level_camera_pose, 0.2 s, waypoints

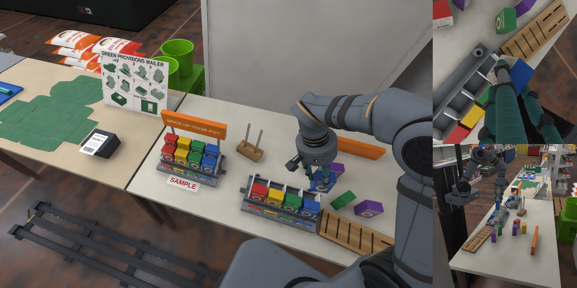R 345 585 290, 42 90 -13, 85 -44 -30, 42. Base. Camera 814, 0 81 59, 100 0 0
R586646323542590487585456470042 B500500500

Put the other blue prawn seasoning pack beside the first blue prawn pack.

R586649323542589484582455465036
